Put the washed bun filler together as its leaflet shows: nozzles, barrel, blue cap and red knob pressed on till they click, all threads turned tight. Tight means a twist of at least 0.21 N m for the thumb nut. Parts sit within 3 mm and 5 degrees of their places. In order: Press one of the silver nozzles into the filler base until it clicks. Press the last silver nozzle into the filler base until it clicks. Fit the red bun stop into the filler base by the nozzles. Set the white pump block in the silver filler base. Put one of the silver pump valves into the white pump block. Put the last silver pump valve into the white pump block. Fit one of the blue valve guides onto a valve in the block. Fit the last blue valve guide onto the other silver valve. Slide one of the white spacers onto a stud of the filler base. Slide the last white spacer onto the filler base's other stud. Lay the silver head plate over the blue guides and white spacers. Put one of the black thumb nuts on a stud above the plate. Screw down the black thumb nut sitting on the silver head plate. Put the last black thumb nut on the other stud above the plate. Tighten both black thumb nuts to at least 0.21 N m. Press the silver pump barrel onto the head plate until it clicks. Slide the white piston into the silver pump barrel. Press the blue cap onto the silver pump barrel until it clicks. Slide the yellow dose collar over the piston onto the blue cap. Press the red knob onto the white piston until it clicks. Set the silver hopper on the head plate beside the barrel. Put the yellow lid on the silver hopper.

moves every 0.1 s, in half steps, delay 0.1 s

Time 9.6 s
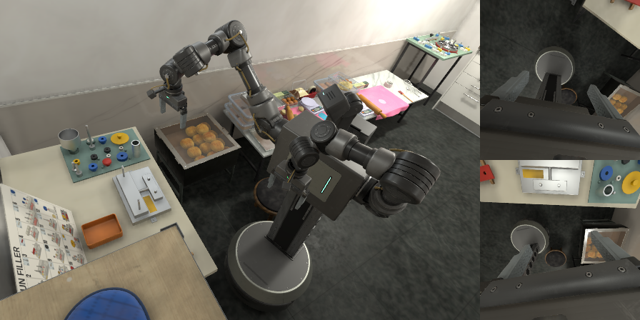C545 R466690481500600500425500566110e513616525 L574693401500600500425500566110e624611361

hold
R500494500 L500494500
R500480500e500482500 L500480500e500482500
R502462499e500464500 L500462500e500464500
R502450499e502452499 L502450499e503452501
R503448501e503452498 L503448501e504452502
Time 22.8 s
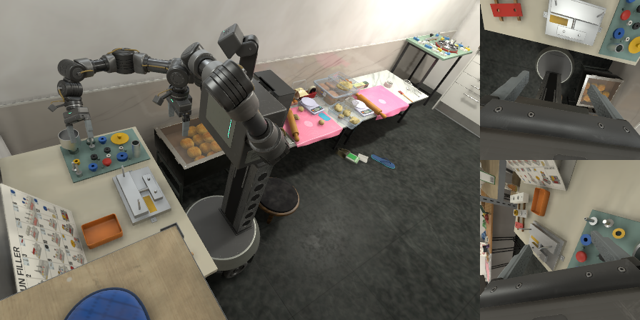C545 R374732472533573440418554520110e397677556 L474679461500600500446500584110e512597409

R515512440529464529500e498434378
R504508460528466532500e509434393
R496508477528468532500e517444399
R487502489527470530500e520448412
R482498497526472529500e524450419
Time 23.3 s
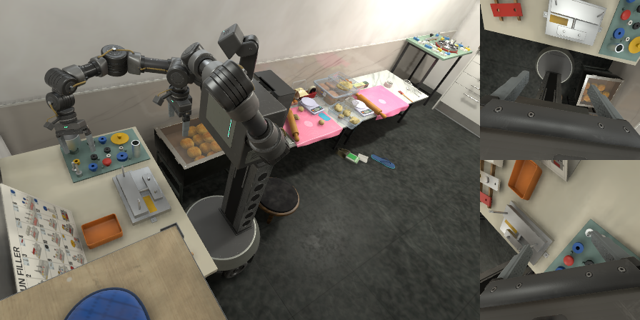C545 R374734462523593472403524501110e400662529 L474679461500600500446500584110e512597409

R479494503525474527500
R476488507521476524500
R476486510519478521500
R476484510518482519500
R477484509516484516500
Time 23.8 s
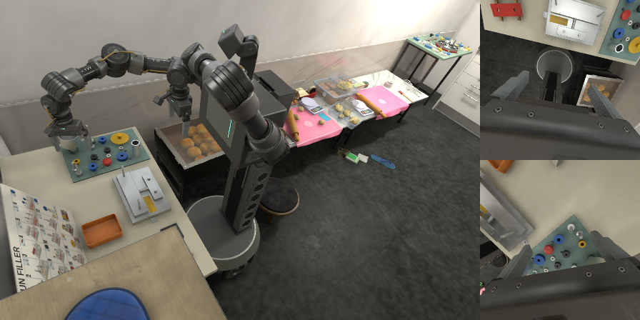C545 R368731464508599493401506485110e405653514 L474679461500600500446500584110e512597409

R481482507513486513500
R484484505509490511500
R489488504508494509500
R493492504506496506500
hold
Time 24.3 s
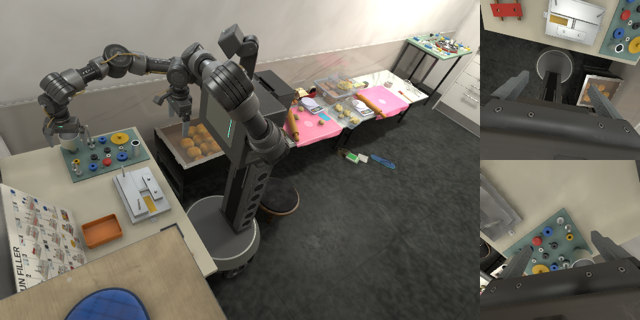C545 R365727465500600500402500478110e409650508 L474679461500600500446500584110e512597409

hold
hold
L500500500500454500500
L500500500500416500500
R500498500e502488503 L500496500500432500500
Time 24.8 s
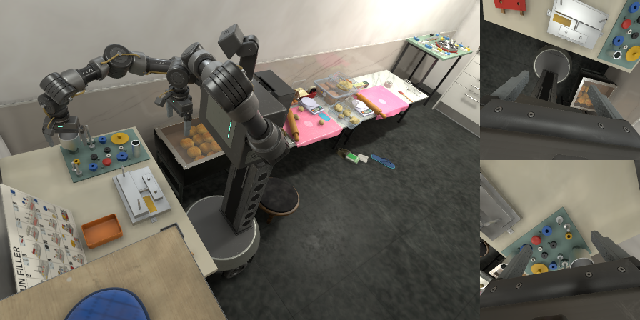C545 R365727465500600500402500478110e409650508 L474679461500600500420500560110e511598408

R500496500500500500486 L501494495500470500500
R500502500 L504498486500488500500
R502516499500500500461 L505508476500488500495
R500538500 L505526462500482500500
R499556498500500500462 L507542449500476500491
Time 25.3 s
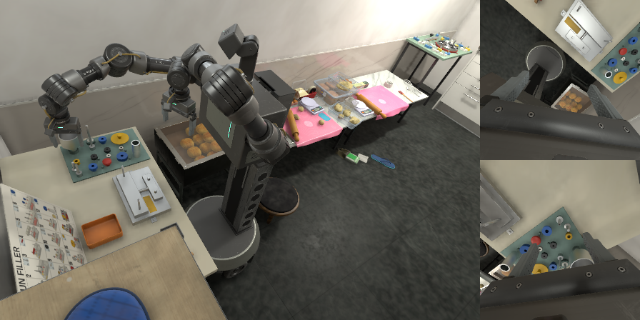C545 R365730465500600500403500478071e408651508 L475681456500600500412500548105e511600404

R499576498 L509560437500470500500
R499584498500500500475 L510574431500464500496
R501576502 L512582426500462500500e495548436
R502558499 L512582426500462500496e498548438
R500538500 L515582426500462500500
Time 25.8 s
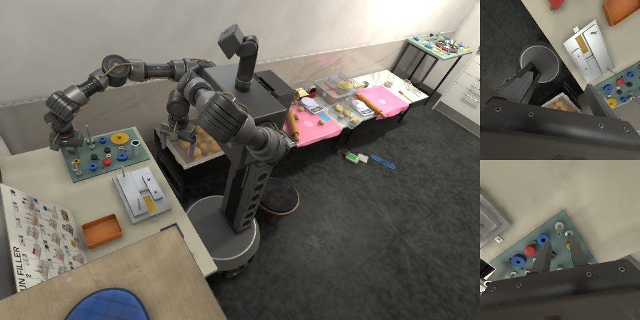C545 R365749465500600500402501478032e406663508 L478699439500600500402500519093e510611387

R500524500 L514580429500464500496
L513582427500464500500
R502504499 L512582426498462501496
L512582426498462501500
L513582427500462500496e517564446
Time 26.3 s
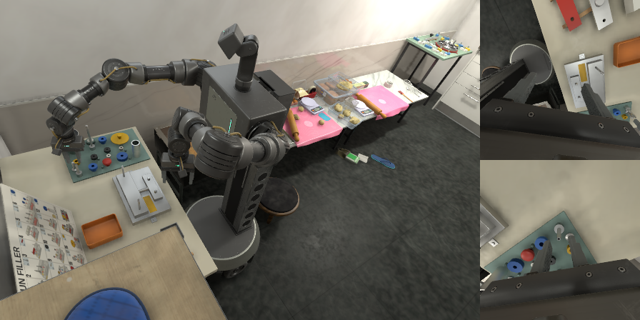C545 R365752465500600500402500478032e406665508 L481723418500600500402500483081e511628372

L513582427500462500500
L510582427498462501496
L510582427498464501500
L510580427498464501496
L513580427500462500500
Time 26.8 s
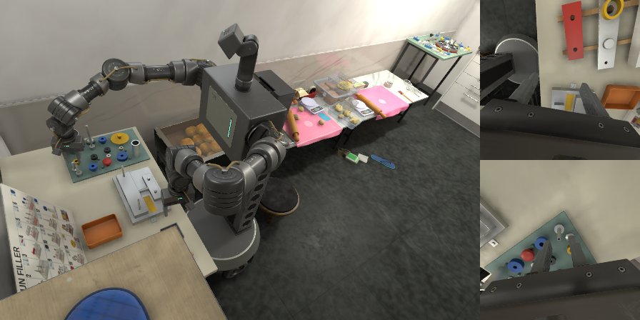C545 R365752465500600500402500478032e406665508 L484744399500600500413500451073e518646359

L514580429500462500497e536562467
L511580433498466501500
L508574442498470501500
L506562455498476501500
L504550467501484502500
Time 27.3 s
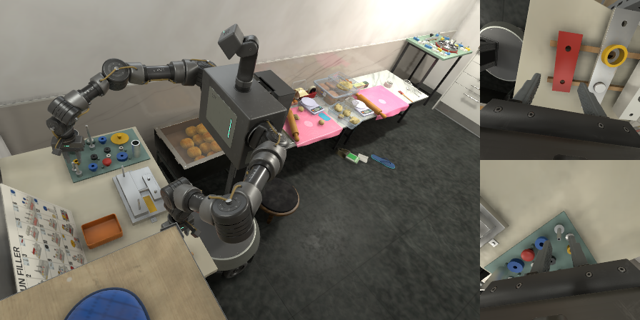C545 R365752465500600500402500478032e406665508 L486763384500600500429500430070e526661352

L505534481500490500500
L502520492498496501497
L499508498498500501497
L498502501500500500497
hold
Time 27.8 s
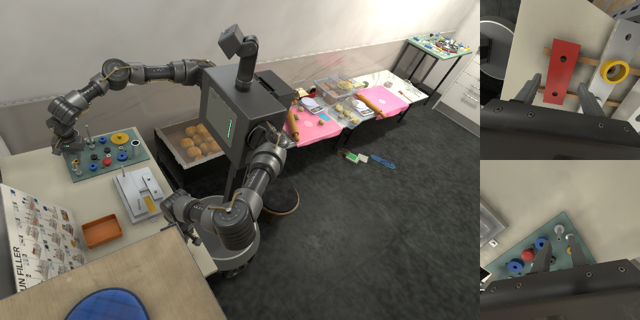C545 R365752465500600500402500478032e406665508 L487767382500600500431500428067e527665351

hold
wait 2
R500504500
R503512501
R503524501
R503536501
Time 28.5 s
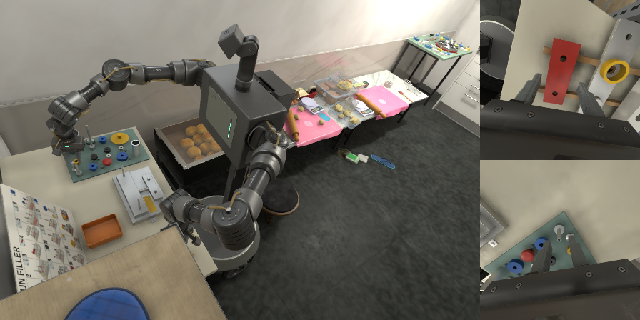C545 R365755465500600500402500478032e406666508 L487767383500600500431500428067e527665351

R500548500
R502556499
R500552500
R501544502
R499530503
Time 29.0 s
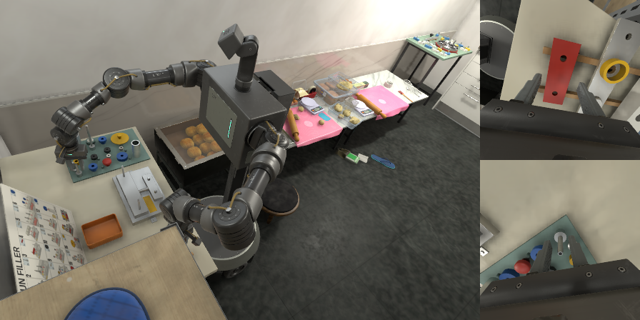C545 R365767465501600500402501478032e407676506 L487767383500600500431500428067e527665351

R500518500
R500508500
hold
hold
R500500500498500501468
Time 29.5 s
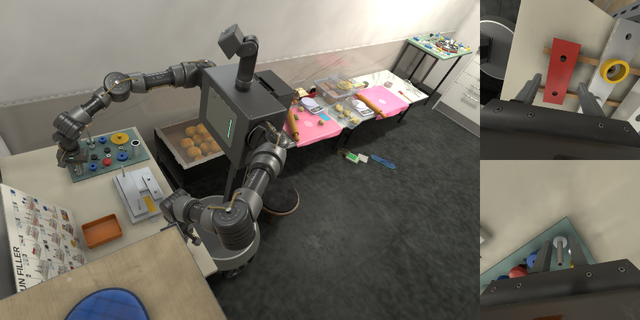C545 R365770465500600500402500478032e407677506 L487767383500600500431500428067e527665351

hold
R500500500500500500500
hold
hold
hold
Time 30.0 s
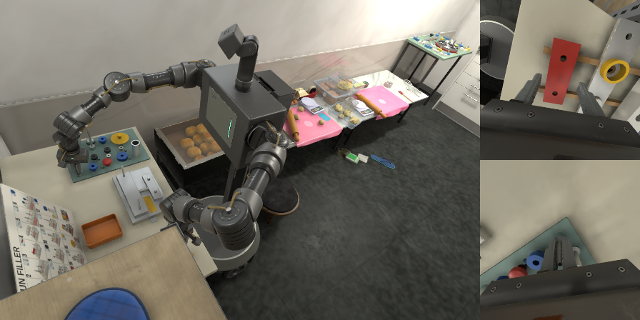C545 R365770465500600500402500478009e407677506 L487767383500600500431500428067e527665351

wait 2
R500492500
R501484502
R509472499
R520464498
R537458492500498500500e489454525
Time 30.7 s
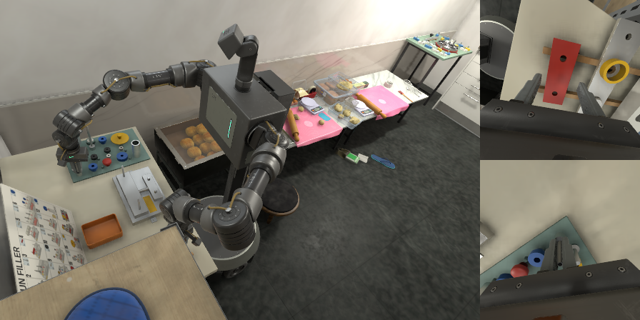C545 R367766465500600500402500478009e406673508 L487767383501600500431500428067e527665351

R556460488500496500500e487450529
R577468485500494500500
R593478480
R603484478501494497500
R607488476501494497500
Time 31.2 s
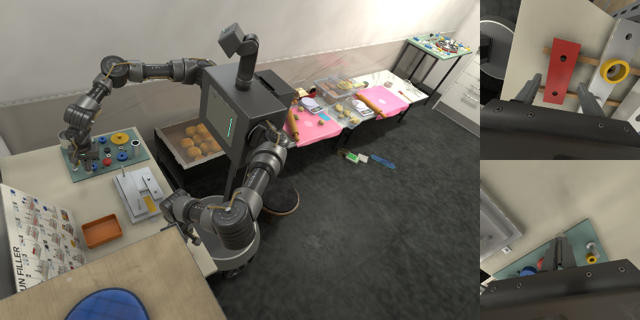C545 R387758461500600500403500474009e403664514 L487767383501600500431500428067e527665351

R610490477500494500500
R610490477500494500500
R610490477501494497500e513492471
R610490474501494497500e519488461
R609490475500494500500e525472455
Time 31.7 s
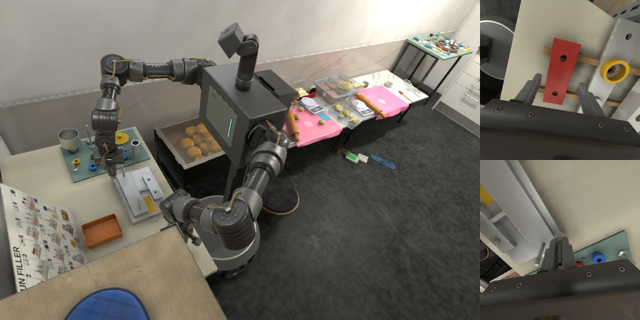C545 R415755455500600500405500469009e406662509 L487767383501600500431500428067e527665351

R609488475500492500500e527476451
R608488478e530488448
R608492478501494497500e531496447
R597498480501494497500
R587502481500494500500
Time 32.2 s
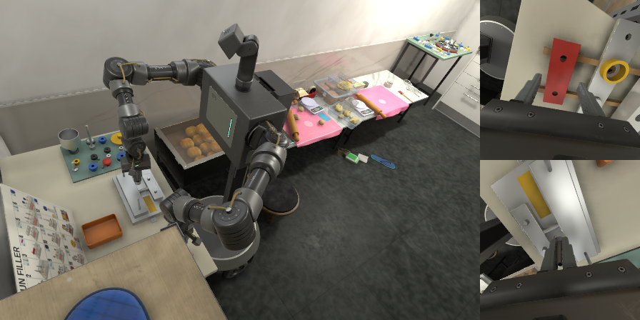C545 R440753449500600500407500464009e414659496 L487767383500600500431500428067e527665351

R568504485500496500500
R549508489
R529510494499498498500
R513510499
hold
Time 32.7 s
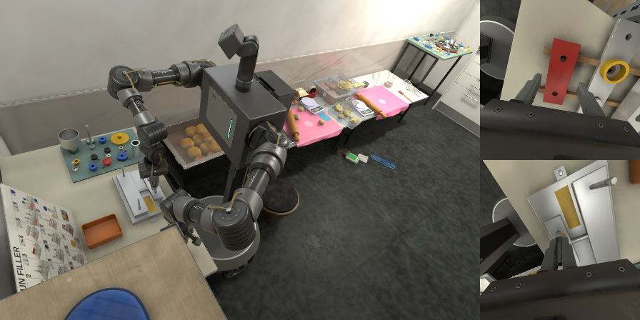C545 R453755446500600500408500461009e418662489 L487767383500600500431500428067e527665351

hold
hold
R500502500503500501500
R499506498504500502500
R501514497504500502500
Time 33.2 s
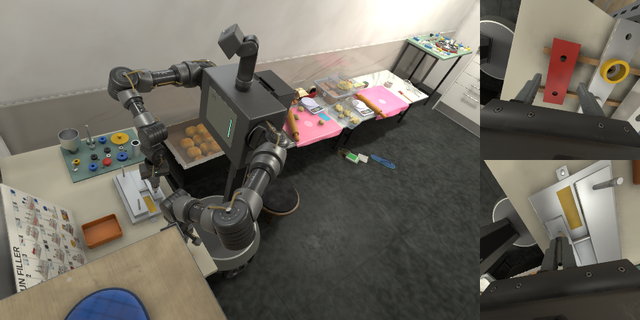C545 R453756446499600501408500461009e419662488 L487767383500600500431500428067e527665351

R502520499
R501522502
R500518500500500500500
R500514500
hold
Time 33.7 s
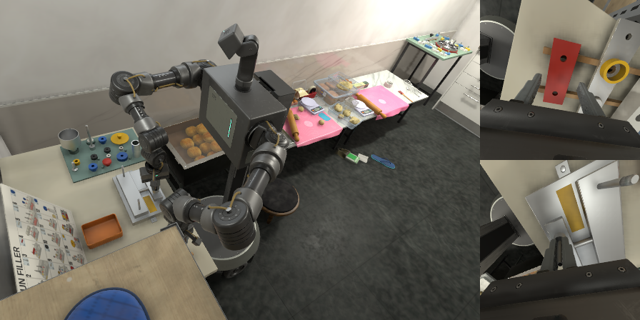C545 R454760446499600503408500461009e420665487 L487766383500600500431500428067e527665351

R499508498
hold
hold
R499510498
R499512498
R499518498
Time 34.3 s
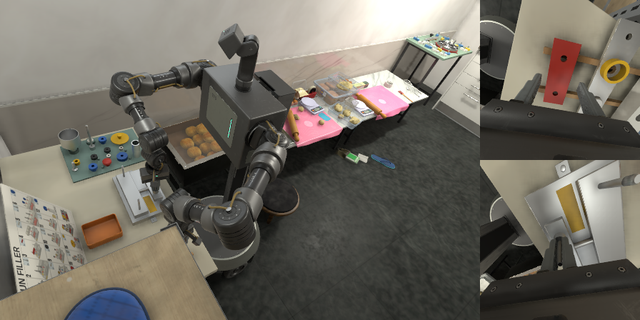C545 R454761446499600503408500461009e420666487 L487766383500600500431500428067e527665351

R499522498
R499522498
R499520498
hold
hold
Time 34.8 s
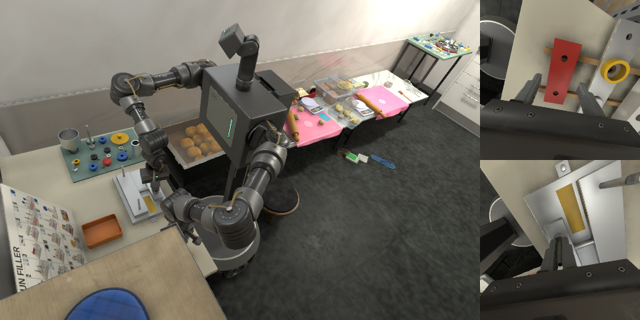C545 R454762446499600502408500461009e420667487 L487766383500600500431500428067e527665351

R499516498
R499512498
R499508498
R499504498 L499500498
R499502498
hold
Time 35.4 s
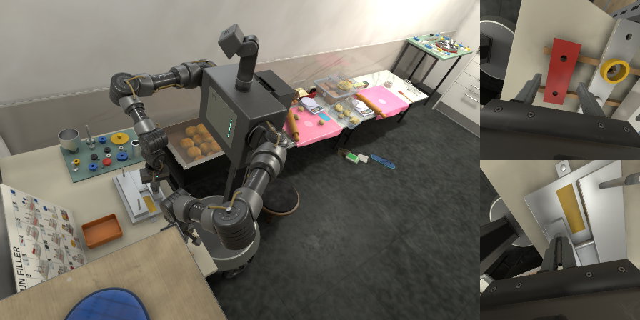C545 R454762446499600502408500461009e420667487 L487766383500600500431500428067e527665351

hold
R499498498
R499492498
R499484498
R499474498
R499472498
R499478498
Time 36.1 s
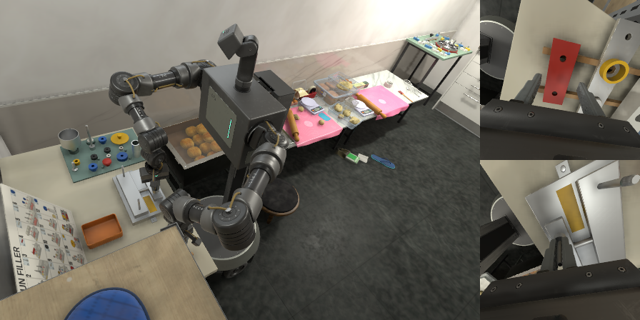C545 R454758446499600502408500461009e420664487 L487766383500600500431500428067e527665351

R500492500
hold
hold
hold
R501502502
